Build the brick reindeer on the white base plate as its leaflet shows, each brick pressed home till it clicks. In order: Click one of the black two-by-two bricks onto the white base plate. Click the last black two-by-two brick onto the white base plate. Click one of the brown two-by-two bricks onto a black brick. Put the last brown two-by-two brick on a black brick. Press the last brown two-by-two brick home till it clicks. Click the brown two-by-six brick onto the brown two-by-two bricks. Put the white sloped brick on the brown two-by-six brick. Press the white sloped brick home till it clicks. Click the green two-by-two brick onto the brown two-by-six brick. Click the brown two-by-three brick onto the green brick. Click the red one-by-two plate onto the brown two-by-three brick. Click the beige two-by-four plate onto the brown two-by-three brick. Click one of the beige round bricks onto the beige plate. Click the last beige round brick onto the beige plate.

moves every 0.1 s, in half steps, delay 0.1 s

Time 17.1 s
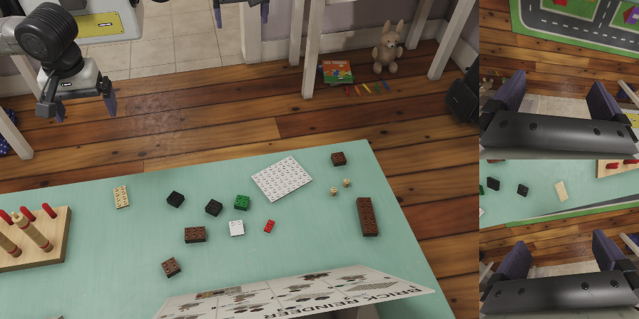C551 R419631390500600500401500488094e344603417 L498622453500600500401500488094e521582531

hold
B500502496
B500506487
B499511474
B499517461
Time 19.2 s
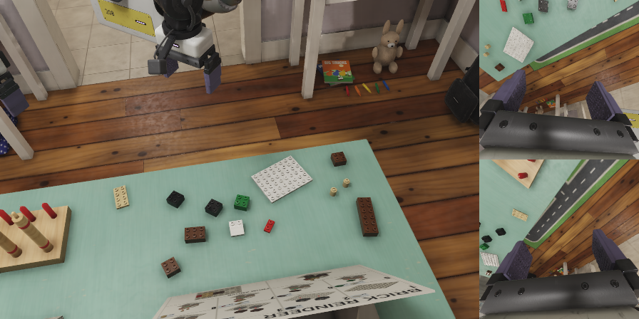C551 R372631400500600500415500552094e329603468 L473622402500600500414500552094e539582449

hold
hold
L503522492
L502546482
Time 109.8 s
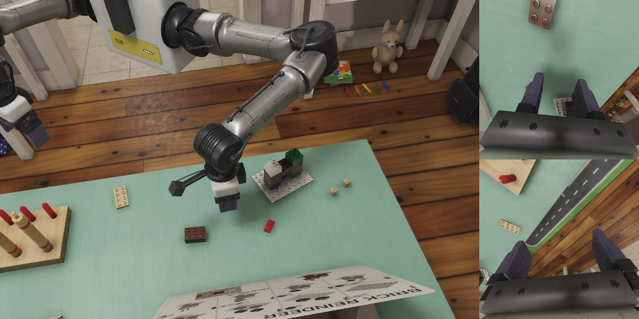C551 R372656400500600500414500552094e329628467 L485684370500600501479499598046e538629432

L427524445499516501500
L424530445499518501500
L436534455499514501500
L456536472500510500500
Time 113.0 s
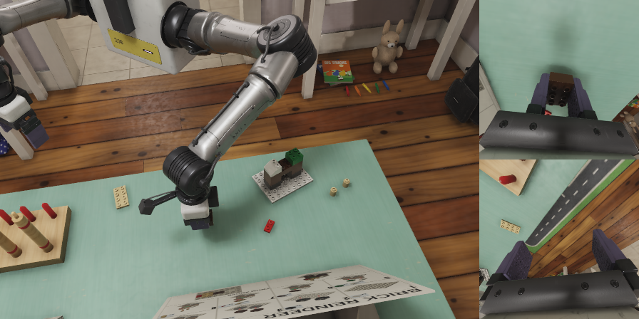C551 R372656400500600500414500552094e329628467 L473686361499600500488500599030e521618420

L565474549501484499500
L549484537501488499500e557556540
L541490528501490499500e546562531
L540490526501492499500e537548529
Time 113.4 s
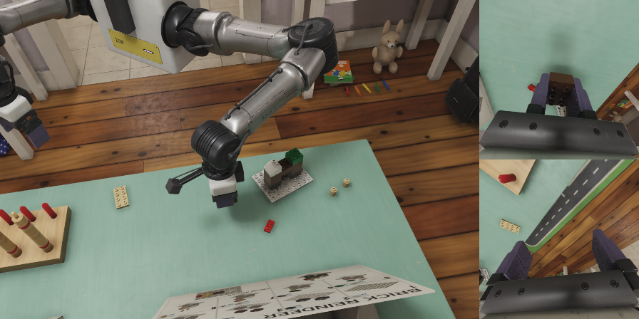C551 R372656400500600500414500552094e329628467 L486681370500600500478500598030e537627432

L541488531501492499500e530512537
L546486534501490499500e521462548
L550486536500490500500e517440555
L553486536500488500500e515440559
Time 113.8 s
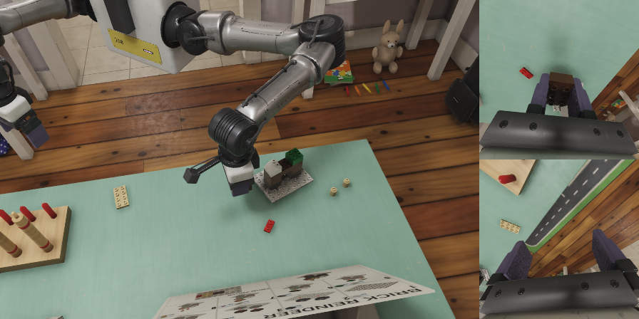C551 R372656400500600500414500552094e329628467 L495678377500600500471500596030e544630440

L565482546500486500500e518448572
L580476557501482499500e519446588
L588474563501480499500
L588478563501480499500
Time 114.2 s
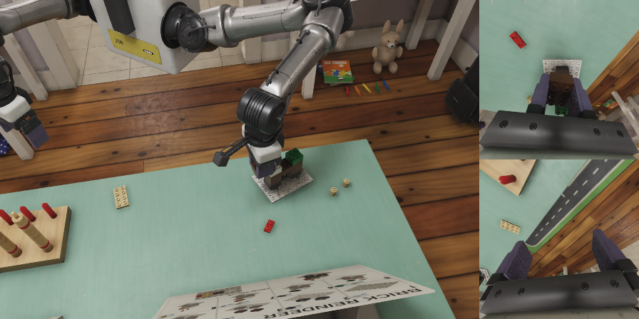C551 R372656400500600500414500552094e329628467 L509674387500600500461500592030e548618455

L583490560500482500500
L576506555500484500500
L553524539501488499500
L529534520501494499500
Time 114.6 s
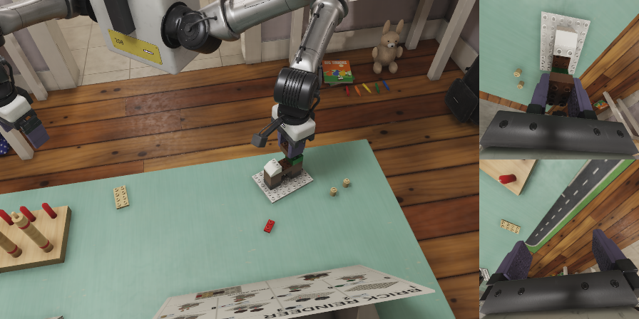C551 R372656400500600500414500552094e329628467 L526673399500600500450500586030e550610474

L511526506
L503512500
L500504500500500500500
L500502500
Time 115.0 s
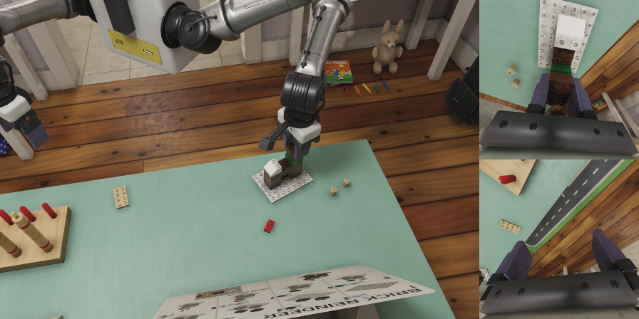C551 R372656400500600500414500552094e329628467 L528678400500600501448500586030e550610476

hold
hold
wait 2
L500502500
hold
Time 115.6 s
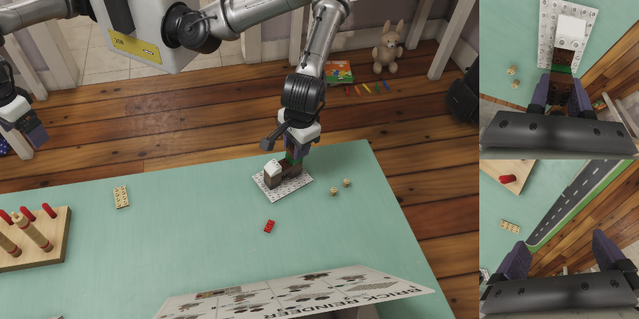C551 R372656400500600500414500552094e329628467 L528678400500600501448499586030e550610476

L500504500
L500506500
L500514500
L500522500
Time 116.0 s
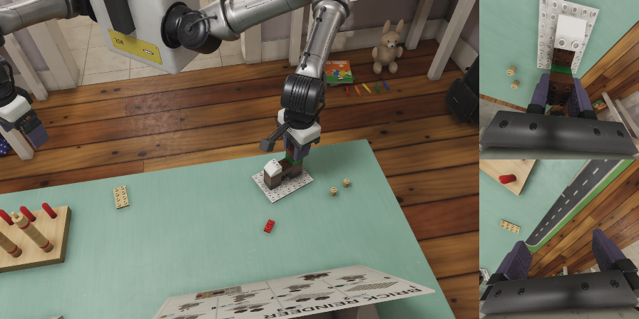C551 R372656400500600500414500552094e329628467 L528679400500600501448499586030e550611476

L500526500
L500526500
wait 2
L500512500
L500500500
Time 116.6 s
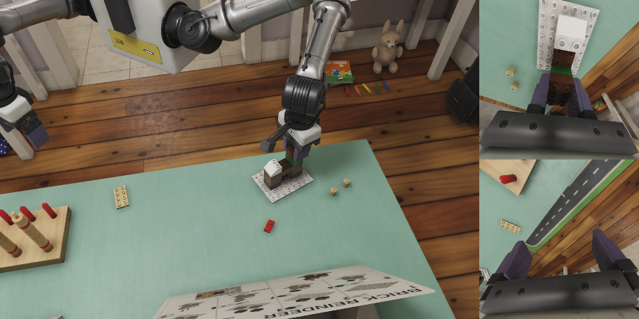C551 R372656400500600500414500552094e329628467 L528679400499600501448499586030e551611476

L500498500
L500496500
hold
L500498500
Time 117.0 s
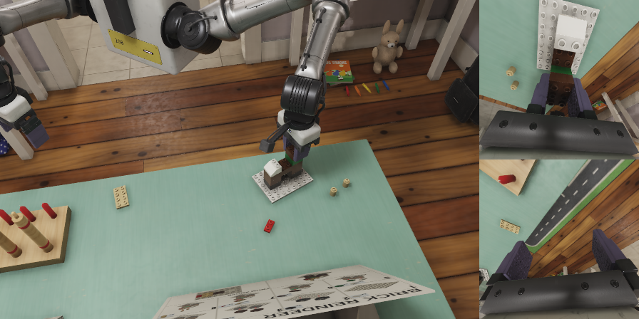C551 R372656400500600500415500552094e329628467 L528679400500600501448499586030e550611475

hold
hold
L500502500
L500502500500500500516
L500502500
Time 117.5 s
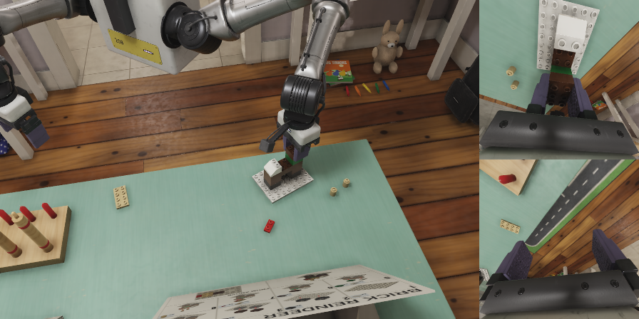C551 R372656400500600500414500552094e329628467 L528679400500600501448499586030e550611475

hold
hold
hold
hold
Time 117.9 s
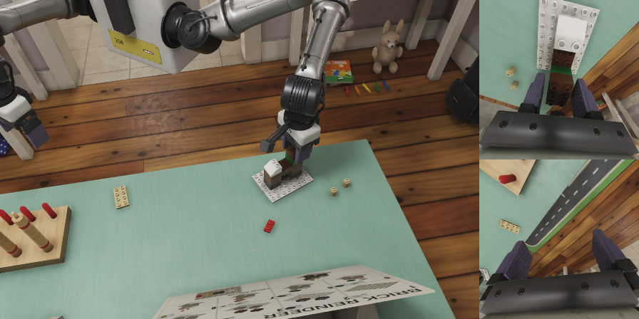C551 R372656400500600500414500552094e329628467 L528679400500600501448499586046e550611475

hold
hold
L500476497500502500500
L498452491500506500500
L490442477500516500500
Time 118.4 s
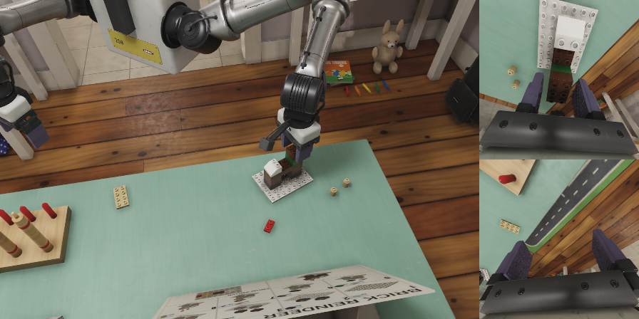C551 R372656400500600500414500552094e329628467 L528676400500600501449499586046e550611475

L481450461500528500500
L477474450500536500500
L478498448500538500500
L476516449499538501500
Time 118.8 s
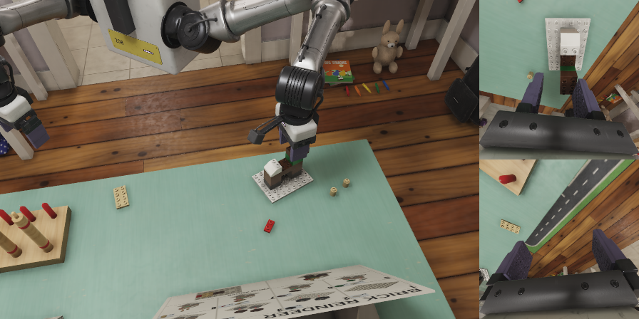C551 R372656400500600500414500552094e329628467 L524668392500600501468499595046e550612470

L476524449499538501500
L476528449500540500500
L478530448500540500500
L475530448500538500500
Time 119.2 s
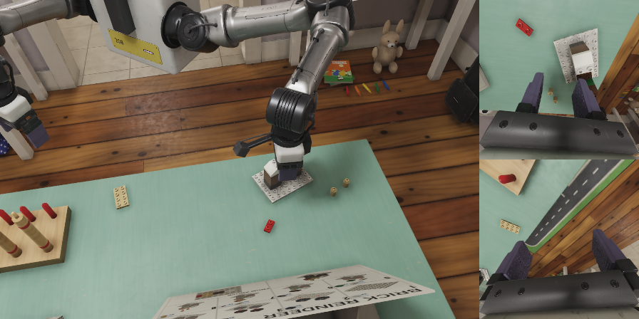C551 R372656400500600500414500552094e329628467 L520673381500600501496499600046e550620458

L475530448499538501500
L476534449499538501500
L477538450499538499500
L477552450499538499500
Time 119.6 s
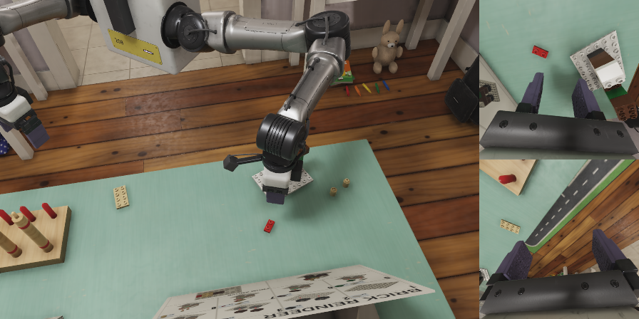C551 R372656400500600500414500552094e329628467 L515680370500600501524499597046e548631446

L477560453499534501500
L484560466499524501500
L493550483499512499500
L498530494499504499500
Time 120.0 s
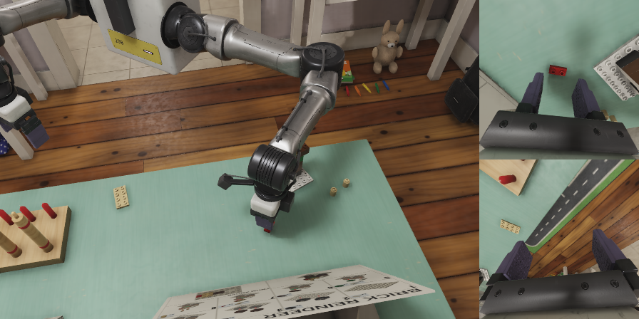C551 R372656400500600500414500552094e329628467 L511691362499600500544500590046e545646437

L500512497500502500500
L501500499
hold
hold
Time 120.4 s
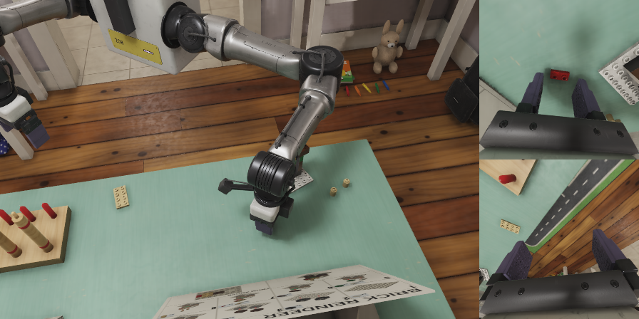C551 R372656400500600500414500552094e329628467 L511694362500600500545500589046e544648436

hold
L501516501
L500532500500498500500
L499538501
L499532501
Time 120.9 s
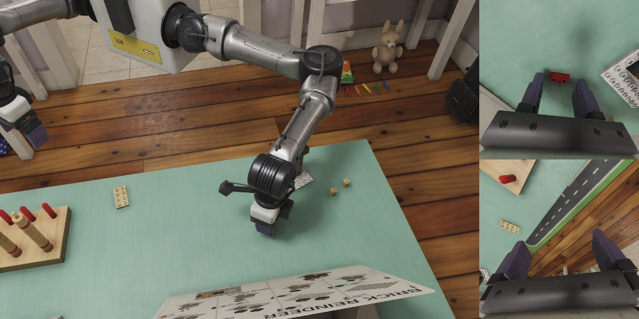C551 R372656400500600500414500552094e329628467 L511697362500600500545500590046e544648436

L500518500
hold
hold
L500500500500500500460
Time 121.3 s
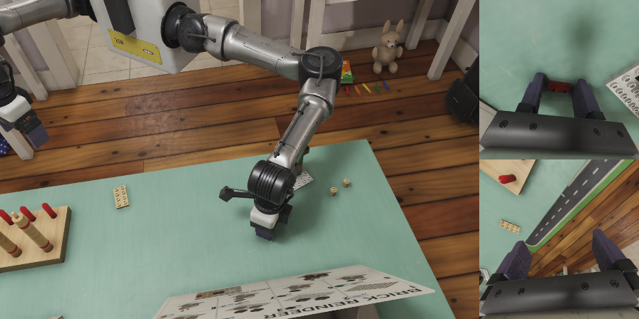C551 R372656400500600500414500552094e329628467 L511701362500600500544500590046e544649436

L500500500500500500460
L500500500500500500460
hold
L500500500500500500461
hold
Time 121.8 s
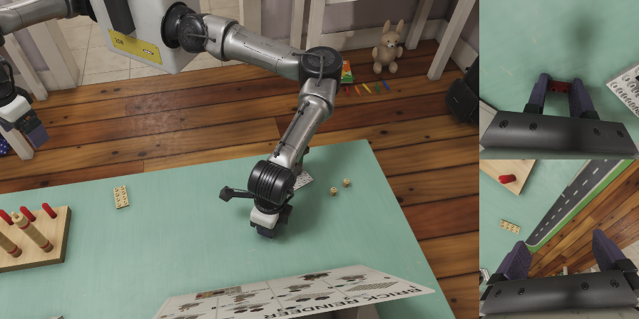C551 R372656400500600500414500552094e329628467 L511701362500600500544500590031e544649436

hold
hold
L502476506500498500500
L506452510500492500500
L515432526500482500500
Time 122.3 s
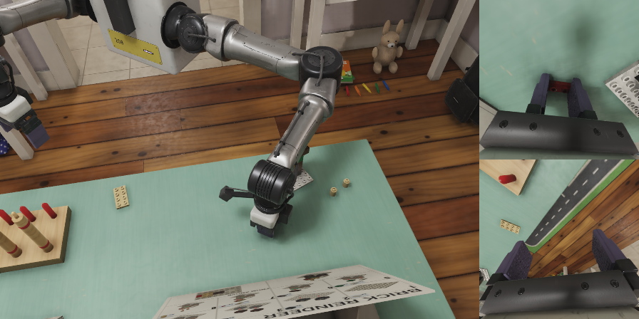C551 R372656400500600500414500552094e329628467 L511700362500600500544500590031e544648436

L523430541500472500500
L530436551500464500500
L529448554501462499500
L528454555503462500500
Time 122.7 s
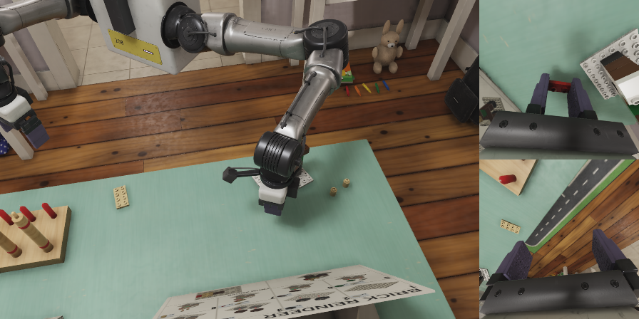C551 R372656400500600500414500552094e329628467 L515686369500600500526500596031e547633444

L528458555501462501500
L529460554500462500500
L529462554501462499500
L531462556501462499500e498446561
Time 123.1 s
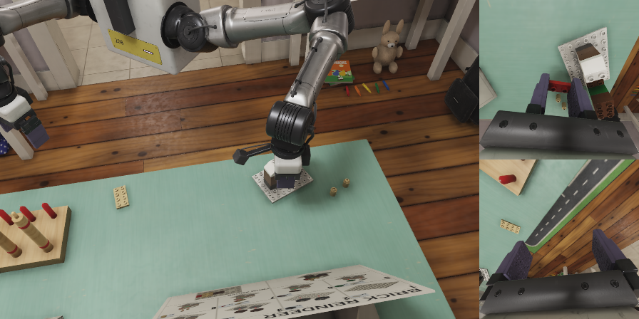C551 R372656400500600500414500552094e329628467 L521677381500600500499500600031e549619457

L529462554501464501500
L529464554501464501500
L528472555501462499500
L528488555501462499500
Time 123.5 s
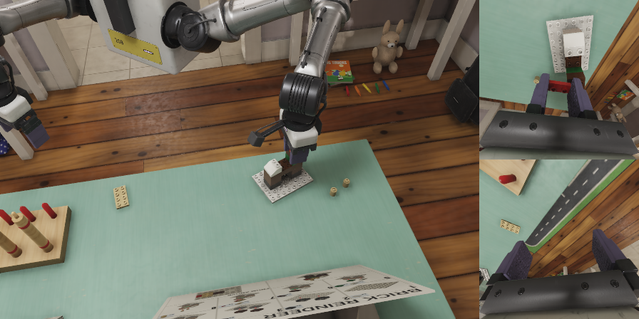C551 R372656400500600500414500552094e329628467 L527669392500600501472499596031e549610470

L525508550500466500500
L518528535500476500500
L510538518500488500500
L502530506
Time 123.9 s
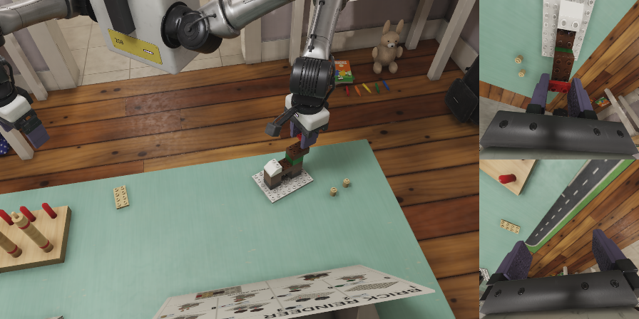C551 R372656400500600500414500552094e329628467 L532670402500600501450500587031e548605480

L500514500500498500500
hold
hold
hold
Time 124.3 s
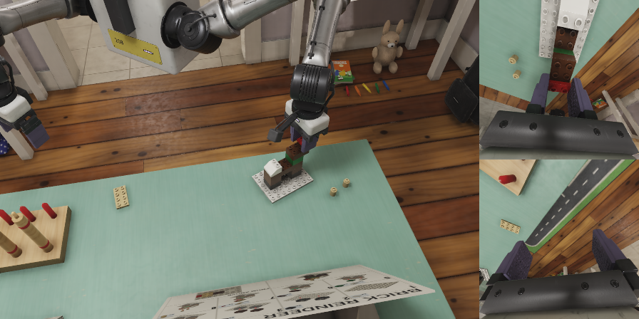C551 R372656400500600500414500552094e329628467 L533674403500600501448499586031e549606480

L500502500
hold
L500502500
L500502500
L500504500
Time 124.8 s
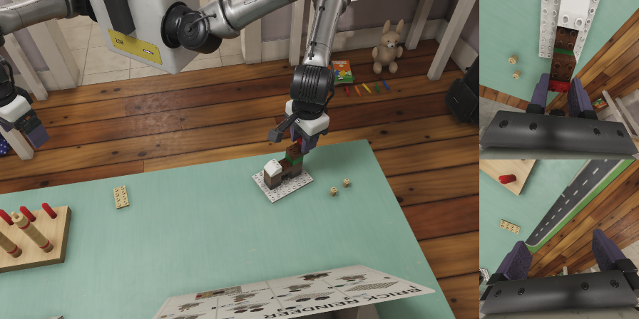C551 R372656400500600500414500552094e329628467 L533675403500600501448499586031e549606480

L500506500
L500506500
L500506500
hold
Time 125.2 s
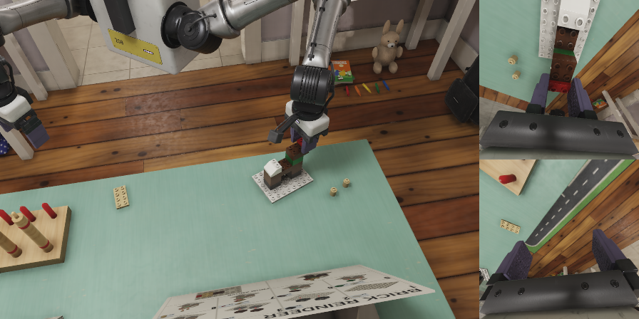C551 R372656400500600500414500552094e329628467 L533675403500600501448499586031e549606480

hold
hold
L500508500
L500512500
hold
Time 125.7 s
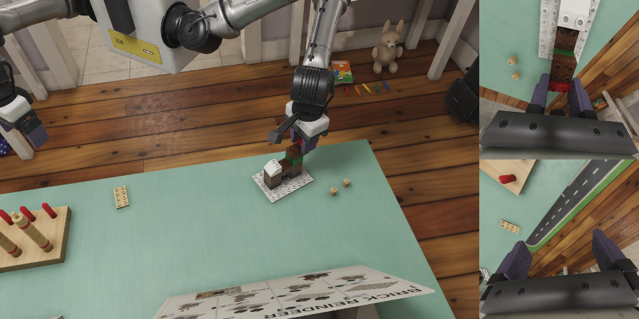C551 R372656400500600500414500552094e329628467 L533676403500600501448499586031e549606479

hold
L500504500
L500498500
L500496500
hold
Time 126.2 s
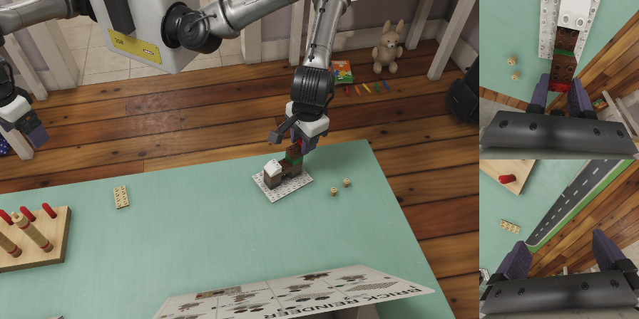C551 R372656400500600500414500552094e329628467 L533676403500600501448499586031e549607479

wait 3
L500500500
L500502500500500500515
hold
hold
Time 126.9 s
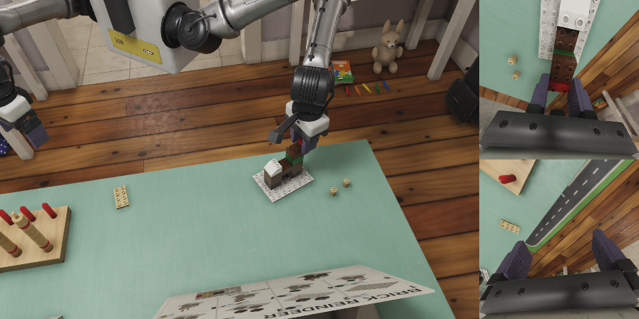C551 R372656400500600500414500552094e329628467 L533675403500600501448499586031e549606479

hold
hold
hold
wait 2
L492478499
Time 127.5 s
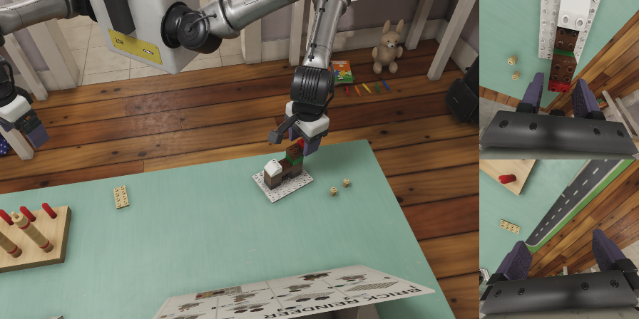C551 R372656400500600500414500552094e329628467 L533676403500600501448499586046e549606479

L478458496500502500532
L447460491500504500500e488482487
L417478485500504500500e488484468
L398498484500504500500e489494451
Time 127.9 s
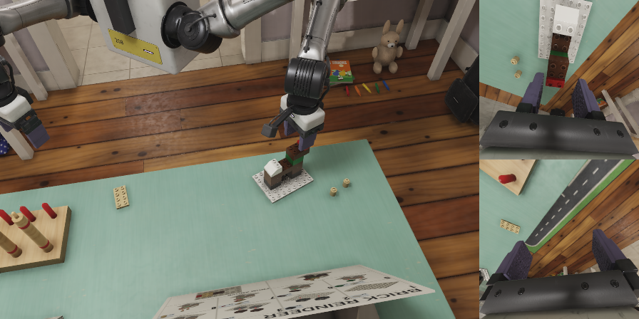C551 R372656400500600500414500552094e329628467 L528669402501600501449500586046e547604479

L392512484501506501500e491504441
L392522484501506501500e488510433
L393522482499506501500
L393522482499506501500
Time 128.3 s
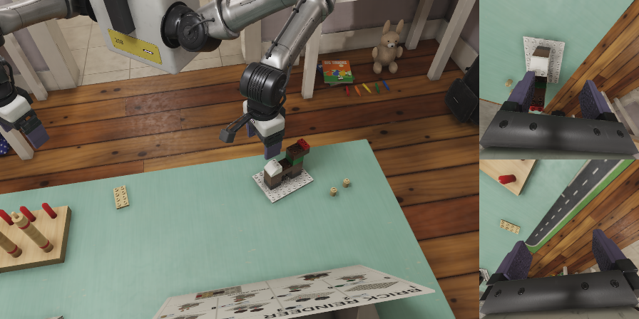C551 R372656400500600500414500552094e329628467 L506671399501600501453499588073e545604467

L391522482
L392524484500504500500e473526409
L393524482499506501500e460518410
L395522481499506501500e448506415
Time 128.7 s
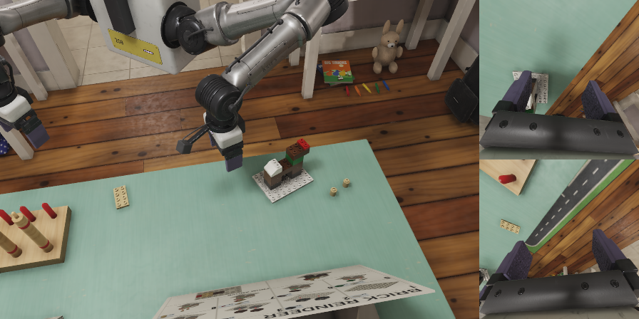C551 R372656400500600500414500552094e329628467 L483675395501600501456500590078e541609449

L396522483500506503500e434490420
L396522483
L393520482499506501500
L391522482499506501500
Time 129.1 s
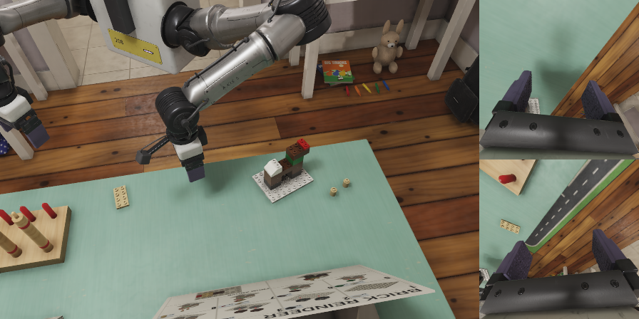C551 R372656400500600500414500552094e329628467 L462680392500600501459500591078e527607433

L389522481499506501500
L391522479500506503500
L392524481500506500500e394498447
L396528483500506500500e413526444
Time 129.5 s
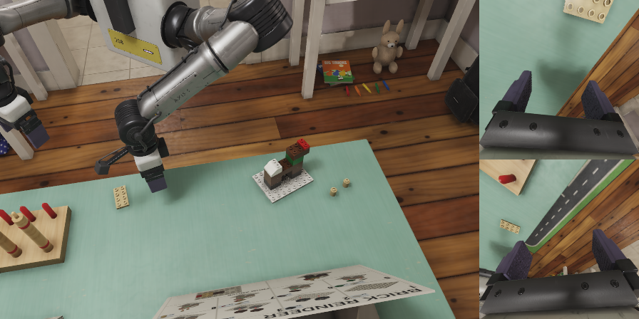C551 R372656400500600500414500552094e329628467 L439685388500600500463500593078e505601420

L403530484499506501500e427540447
L427534487
L452534492
L479522495
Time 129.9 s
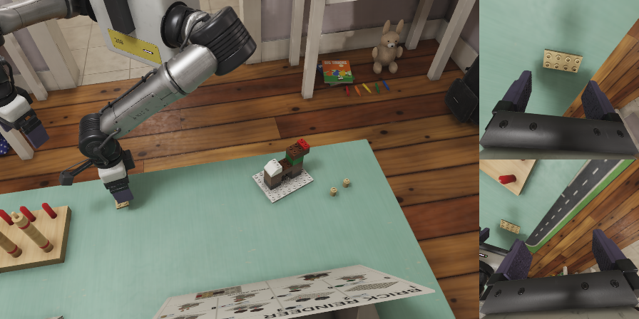C551 R372656400500600500414500552094e329628467 L420691386500600500466500594078e488607409

L493508498
hold
hold
L500516497
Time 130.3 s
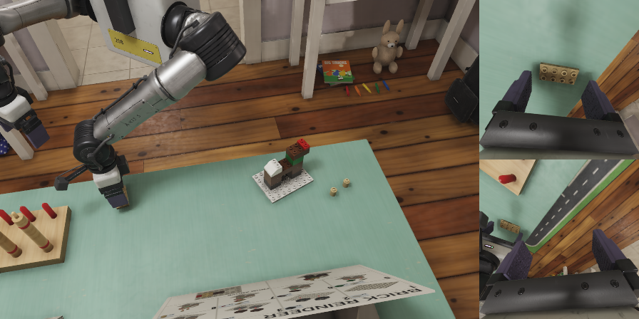C551 R372656400500600500414500552094e329628467 L417694385500600500466500594078e484608408

L500532497
L500538500
L500532500
L500520500
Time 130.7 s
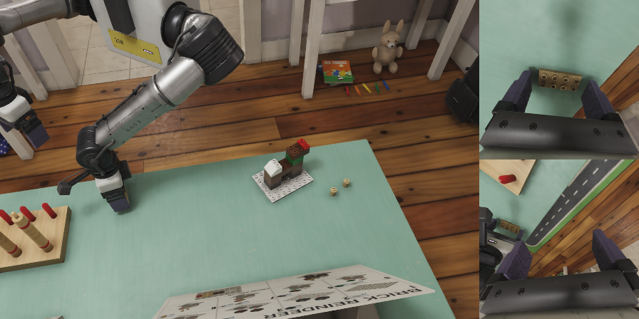C551 R372656400500600500414500552094e329628467 L417699385500600500466500594078e483610407

hold
hold
L500500500500502500460
L500500500500502500460
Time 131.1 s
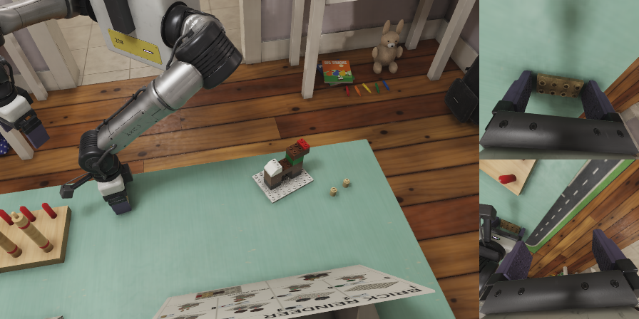C551 R372656400500600500414500552094e329628467 L417701385500600500466500594078e482611406

L500500500500500500460
hold
hold
L500500500500500500460
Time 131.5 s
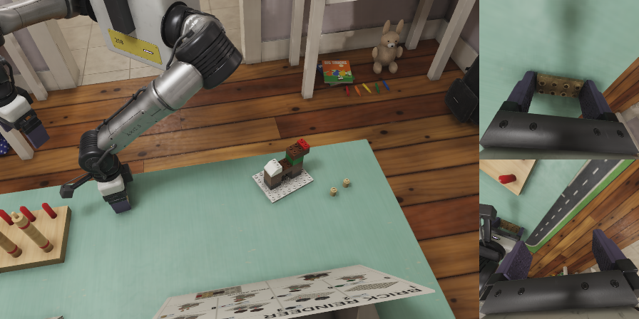C551 R372656400500600500414500552094e329628467 L417701385500600500467500594065e482611406

L500500500500500500460
L500500500500500500490
L500500500500500500490
L500500500500500500490
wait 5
Le487484506
Le477472510
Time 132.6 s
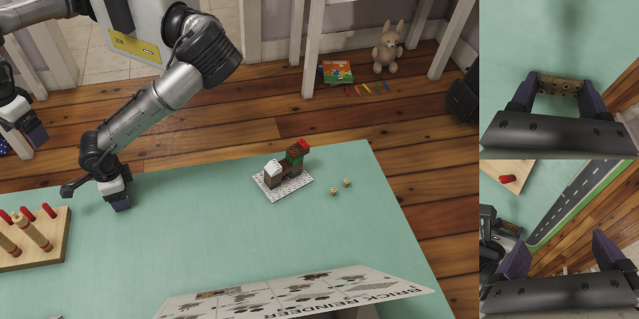C551 R372656400500600500414500552094e329628467 L417702385500600500467500594063e482611406

L506492500e484468515
L518474502e513472518
L541458507500498500500e545476524
L572454508500496500500e579480532
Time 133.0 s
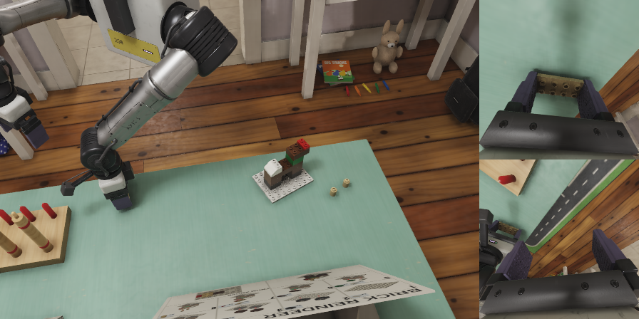C551 R372656400500600500414500552094e329628467 L419698385500600500467500594063e480605409

L597460513501494499500e601486539
L610466515501494499500e612496545
L610470515501494499500e615506551
L611474516501494499500e614516556
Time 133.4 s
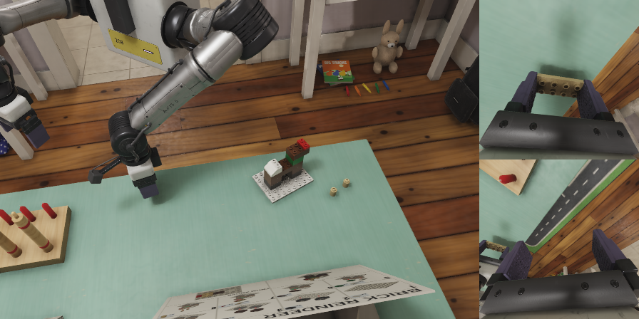C551 R372656400500600500414500552094e329628467 L439690388500600500463500593063e500602417

L611474516501494499500e614524562
L612474515501494499500e611532567
L612474515500494497500e602536573
L610474515500494497500e583520579
